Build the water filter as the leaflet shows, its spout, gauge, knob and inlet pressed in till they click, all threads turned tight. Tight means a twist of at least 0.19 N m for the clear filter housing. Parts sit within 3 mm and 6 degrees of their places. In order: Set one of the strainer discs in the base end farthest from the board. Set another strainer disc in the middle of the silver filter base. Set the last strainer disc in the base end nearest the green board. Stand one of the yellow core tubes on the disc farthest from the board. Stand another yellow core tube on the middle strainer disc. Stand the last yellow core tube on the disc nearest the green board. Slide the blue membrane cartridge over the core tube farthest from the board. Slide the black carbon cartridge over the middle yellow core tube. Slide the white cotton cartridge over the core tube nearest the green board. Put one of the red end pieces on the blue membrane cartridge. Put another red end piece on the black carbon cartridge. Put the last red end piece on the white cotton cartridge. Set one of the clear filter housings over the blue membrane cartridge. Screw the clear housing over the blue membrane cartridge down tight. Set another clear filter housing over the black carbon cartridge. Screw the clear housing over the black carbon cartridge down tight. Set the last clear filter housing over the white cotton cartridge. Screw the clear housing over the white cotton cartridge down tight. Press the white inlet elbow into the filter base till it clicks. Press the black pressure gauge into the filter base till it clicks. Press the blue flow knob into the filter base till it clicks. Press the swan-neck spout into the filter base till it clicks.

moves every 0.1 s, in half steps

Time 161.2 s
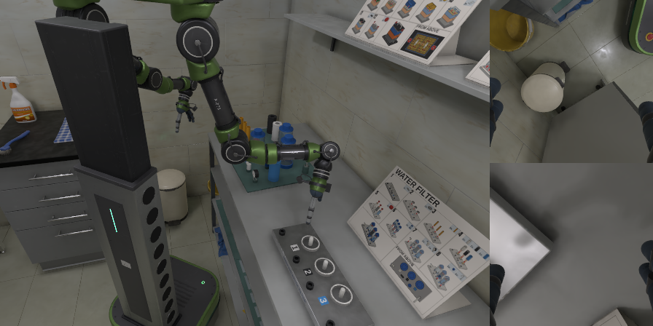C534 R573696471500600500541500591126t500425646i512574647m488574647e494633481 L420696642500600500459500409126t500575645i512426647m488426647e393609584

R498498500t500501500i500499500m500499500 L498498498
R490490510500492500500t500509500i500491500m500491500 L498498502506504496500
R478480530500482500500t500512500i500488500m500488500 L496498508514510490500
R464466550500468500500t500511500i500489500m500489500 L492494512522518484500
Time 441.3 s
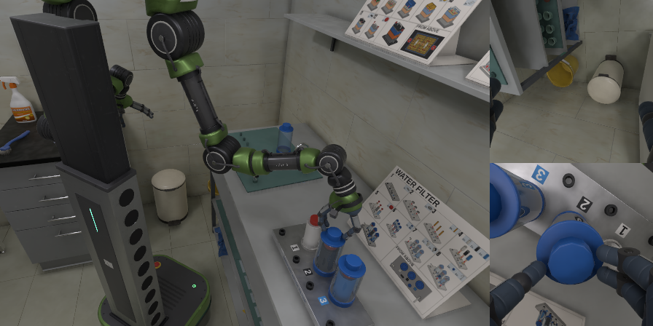C534 R574664413495600498419497559048t500467645i512532646m488532647e485627458 L376658578534590527407537494126t500575645i512426647m488426647e340624488

Rt500504500i500496500m500496500
Rt500505500m500495500
R498498500500502500500t500505500i500496500m500495500
Rt500505500i500496500m500495500
Rt500499500i500496500m500496500
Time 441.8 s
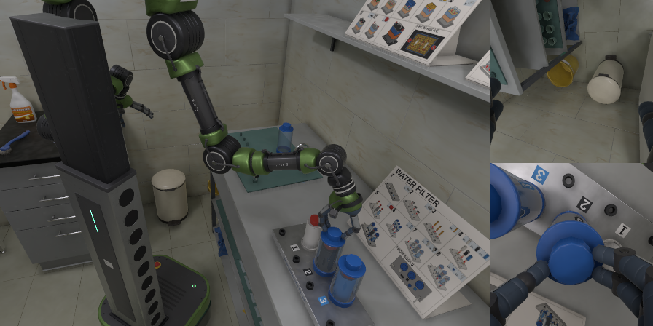C534 R574664412495600498420497560039t500471646i512528646m488527647e485627458 L376658578534590527407537494126t500575645i512426647m488426647e340624488

R496500500500508500500t500506498i500496499m500496499
R496500500500546500500t500514496i500490498m500491498
R496500500500588500500t500520493i500486496m500487496
R498498500500622500500
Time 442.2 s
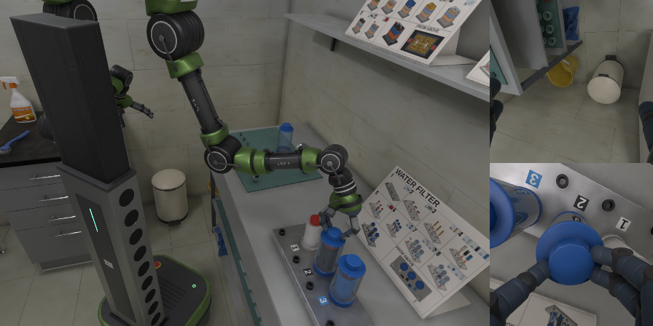C534 R574664412495600500432497573035t500472645i512526646m488523646e487626458 L376658578534590527407537494126t500575645i512426647m488426647e340624488

R498498500500640500500t500521493i500486496m500488496
R496498502498648500500t500520494
R496498502498652500500
R496498504498654502500
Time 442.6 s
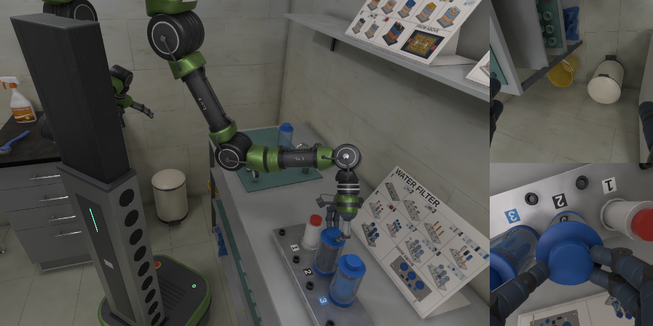C534 R574664412496600504492496600034t500473645i512525646m488523646e496622457 L376658578534590527407537494126t500575645i512426647m488426647e341624488

R496498504498646502500
R496498504498608504500
hold
R496496506500528502500
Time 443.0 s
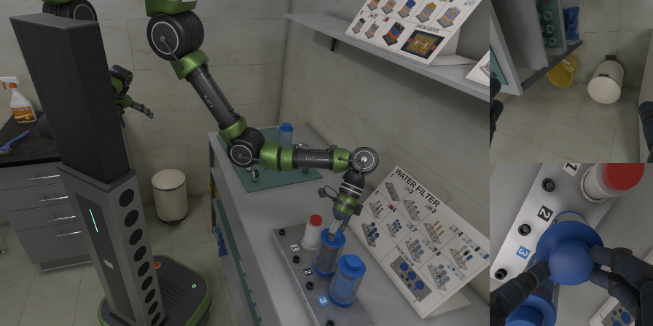C534 R574664411499600504559497581034t500472645i512525646m488523646e504616453 L376658578535590527407537494126t500575645i512426647m488426647e341624488

hold
hold
hold
R498498502500500500500
hold
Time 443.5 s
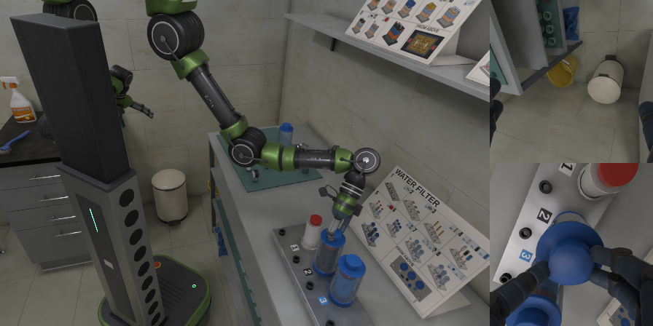C534 R574664411499600504565497576034t500472645i512525646m488523646e505616453 L376658578534590527407537494126t500575645i512426647m488426647e341624488

hold
hold
R498498502
hold
hold
R498498502
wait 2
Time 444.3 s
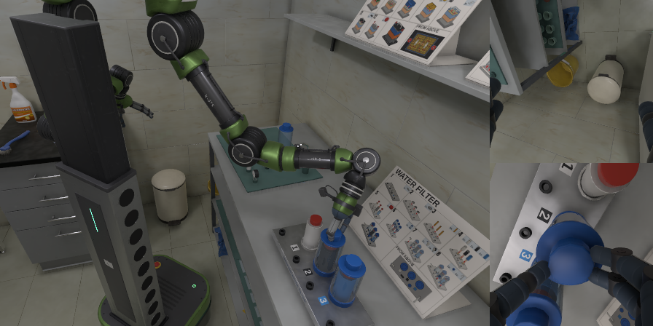C534 R574664411499600504565497576034t500473645i512525646m488523646e505616453 L376658578534590527407537494126t500575645i512426647m488426647e340624488

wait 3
R498498504t500511497i500492498m500494498
R498498508t500501500i500499500m500499500
R498498510502498500500t500499500i500501500m500501500
R498498508502490500500t500498500i500503500m500503500
R496498506502454500500t500498500i500504500m500504500
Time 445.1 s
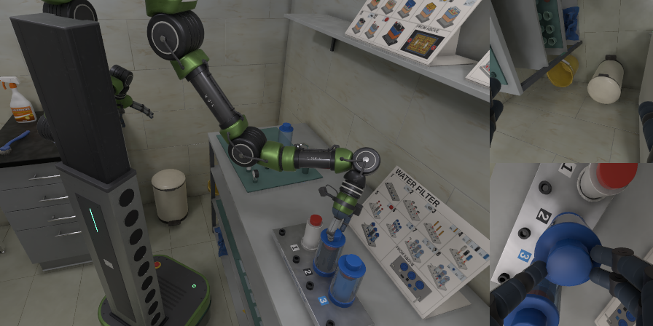C534 R574664412499600505564497577039t500469645i512526646m488524646e505616453 L376658578534590527407537494126t500575645i512426647m488426647e340624488

R498498504500412500500t500498500i500505500m500504500
R498498504500378500500t500498500i500503500m500503500
R498498502498360500500
R498498500498352498500t500500499
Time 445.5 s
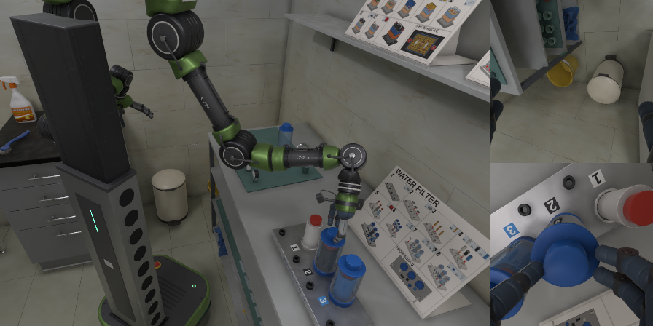C534 R574664413496600505514496599047t500466645i512531646m488528646e498621456 L376658578534590527407537494126t500575645i512426647m488426647e340624488

R496498498498350498500
R496498498498350498500
R496496498498358498500t500501500
R498496498498396496500i500501500m500503500
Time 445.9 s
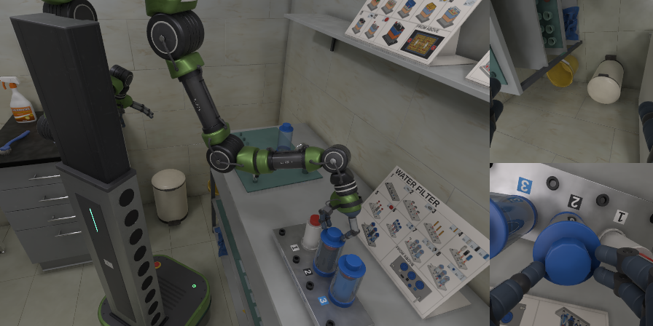C534 R573664413494600500431496573046t500467644i512531646m488529646e488626458 L376658578534590527407537494126t500575645i512426647m488426647e340624488

R500496498498440496500
Rt500500501
Rm500502501
Ri500501501
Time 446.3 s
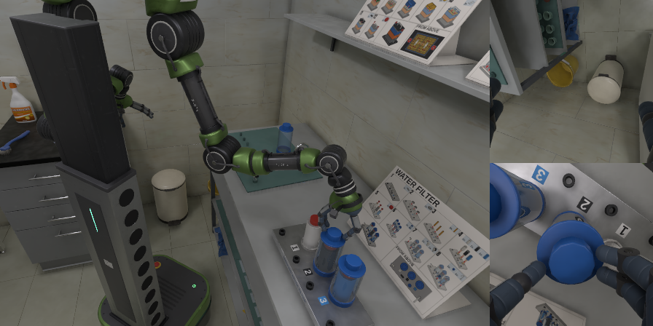C534 R574664412495600498420497560048t500467645i512531646m488531646e485627458 L376658578534590527407537494126t500575645i512426647m488426647e340624488

hold
R496498500t500504500i500496500m500496500
Rt500505500i500495500m500494500
Rt500505500i500495500
Rt500505500i500495500m500494500
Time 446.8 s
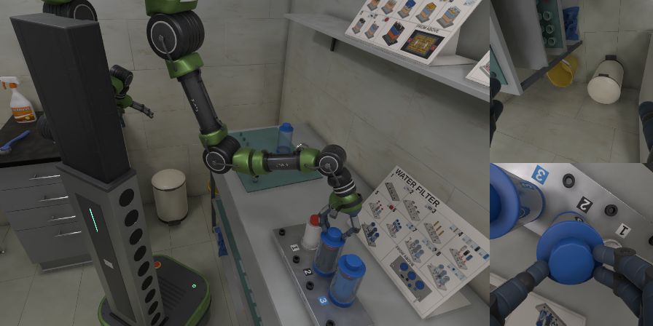C534 R574664412495600498420497559040t500471646i512528647m488528647e485627458 L376658578534590527407537494126t500575645i512426647m488426647e340624488

Rt500504499i500497499m500497499
R498498500500502500500t500511497i500492498m500493498
R496498502500510500500t500517494i500486496m500488496
R496498502500546500500t500518494i500485496m500487496
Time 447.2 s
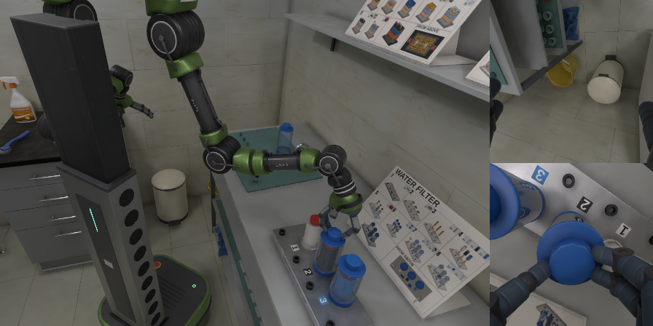C534 R574664412495600498420497561036t500473645i512527646m488525646e485627458 L376658578534590527407537494126t500575645i512426647m488426647e340624488

R496498502500588500500t500517495m500488497
R496498500500622500500t500518494i500485496m500488497
R496498500500640500500t500519494
R496498502498648500500
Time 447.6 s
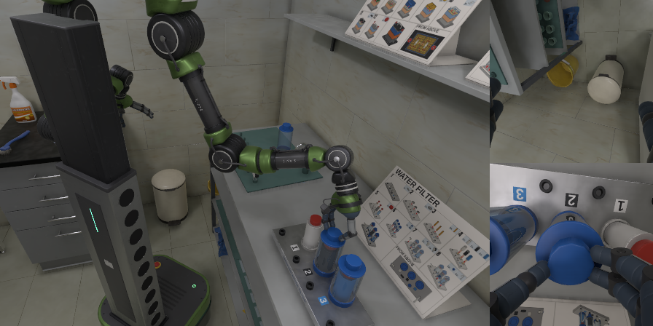C534 R574664412495600502462496593035t500472645i512525646m488523646e490625458 L376658578534590527407537494126t500575645i512426647m488426647e341624488

R496498502498652500500
R496498504498654502500
R496498504498646502500
R496498504498608502500
